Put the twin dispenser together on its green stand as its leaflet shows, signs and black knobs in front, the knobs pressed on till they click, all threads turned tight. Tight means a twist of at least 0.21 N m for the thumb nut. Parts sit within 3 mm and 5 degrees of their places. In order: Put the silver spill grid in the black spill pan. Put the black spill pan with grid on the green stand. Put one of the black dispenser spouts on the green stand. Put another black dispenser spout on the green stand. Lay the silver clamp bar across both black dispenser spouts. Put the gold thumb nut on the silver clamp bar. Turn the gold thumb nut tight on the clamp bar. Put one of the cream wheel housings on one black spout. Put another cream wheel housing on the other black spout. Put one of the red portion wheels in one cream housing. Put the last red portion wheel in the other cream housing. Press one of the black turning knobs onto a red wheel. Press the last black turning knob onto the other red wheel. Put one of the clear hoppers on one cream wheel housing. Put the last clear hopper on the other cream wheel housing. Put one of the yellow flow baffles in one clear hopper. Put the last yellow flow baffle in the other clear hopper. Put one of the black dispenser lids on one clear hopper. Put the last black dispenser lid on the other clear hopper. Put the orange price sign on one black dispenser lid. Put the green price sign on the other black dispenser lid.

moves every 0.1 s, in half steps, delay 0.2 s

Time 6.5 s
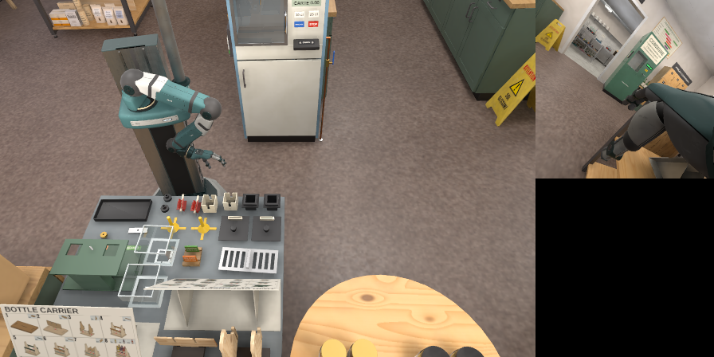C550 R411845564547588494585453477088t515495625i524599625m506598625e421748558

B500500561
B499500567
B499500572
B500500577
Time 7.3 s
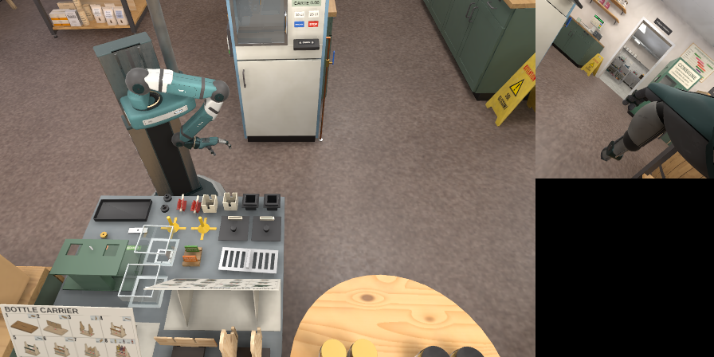C550 R415845593546588512588453510088t515495625i524599625m506598625e427748590

R500500500 B499500589
B499500589
B500500589
B500500588
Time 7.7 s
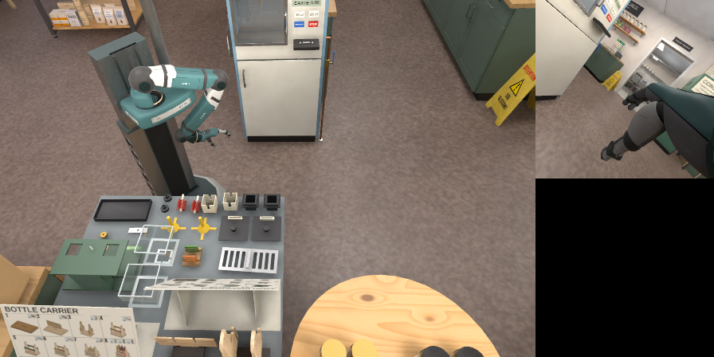C550 R412845612542588522583453531088t515495625i524599625m506598625e424748612

B499500586
B499500584
B499500581
B500500577
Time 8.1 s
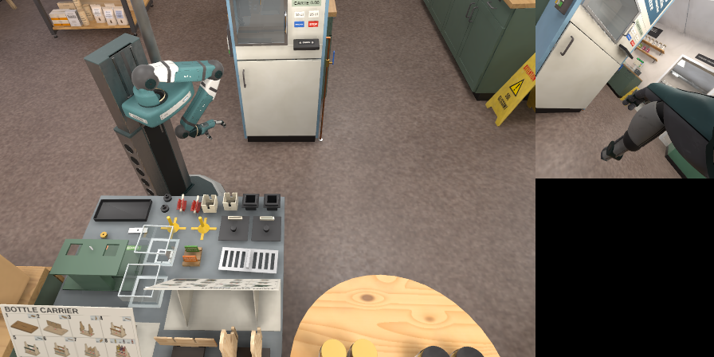C550 R404845630535588532572453551088t515495625i524599625m506598625e415748633

B500500573
B499500568
B499500563
B499500557
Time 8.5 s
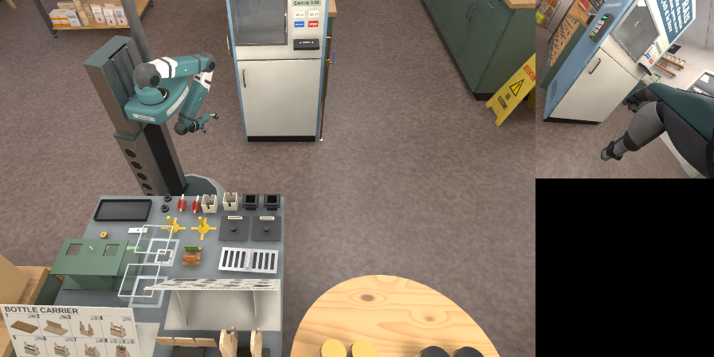C550 R393845643527588539559453566088t515495625i524599625m506598625e403748649

B500500550
R501500498 B500500544
B500500537
B500500530
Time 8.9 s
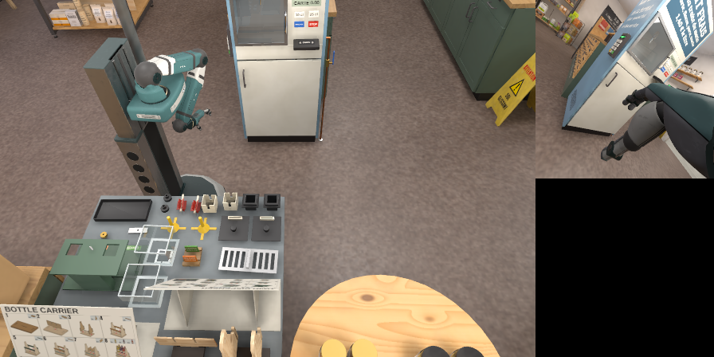C550 R383845652520588543547453575088t515495625i524599625m506598625e392748660

R500500500 B500500522
B500500514
B500500507
B503500502
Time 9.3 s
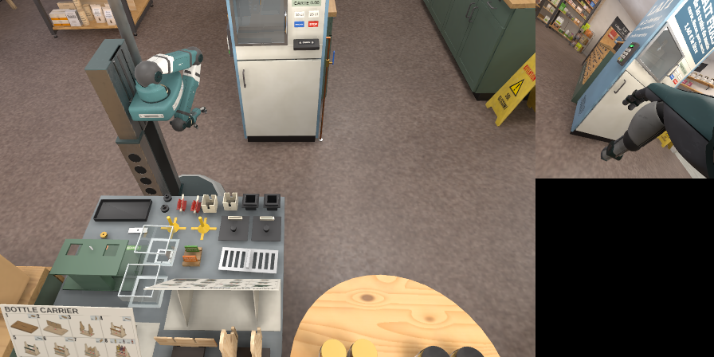C550 R378845656516588544541453578088t515495625i524599625m506598625e386748664

B510500500
B520500499
B529500499
B538500499
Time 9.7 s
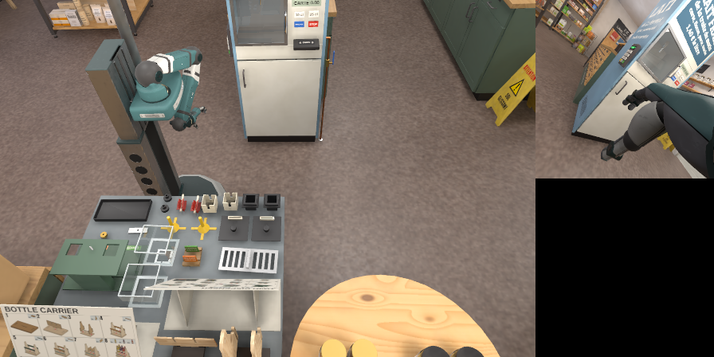C550 R378845656515588545539453579088t515495625i524599625m506598625e386748665

B546500500
B553500500
B560500500
B565500500
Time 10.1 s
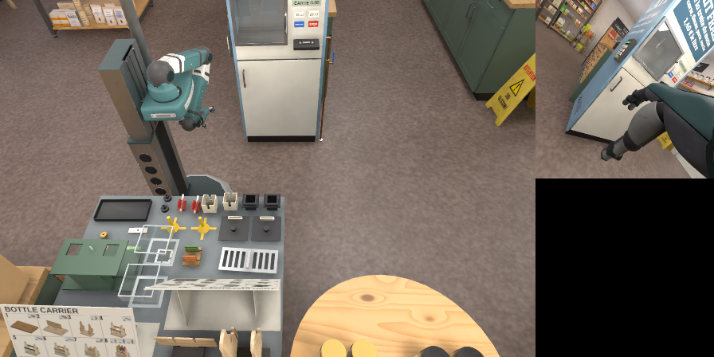C550 R390845656515588545539453579088t515495625i524599625m506598625e401748664

B569500500
B571500500
B573500500
B574500500
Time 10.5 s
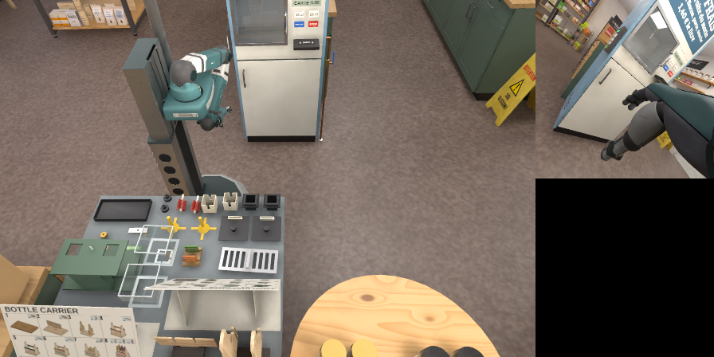C550 R419845655515588545539453579088t515495625i524599625m506598625e427748663

B574500500
B571500500
B568500500
B563500500
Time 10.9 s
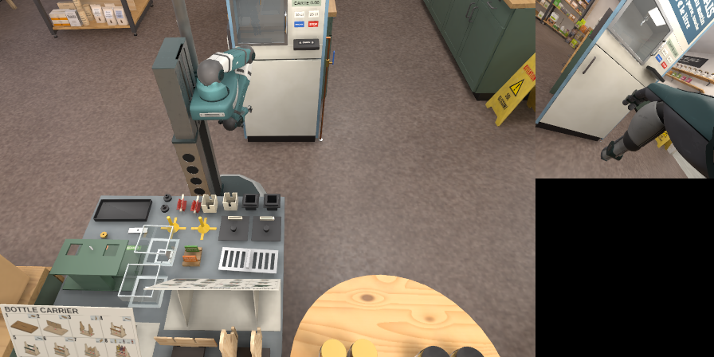C550 R449845654515588545539453579088t515495625i524599625m506598625e458748663

B557500500
B551500500
B544500500
B536500500
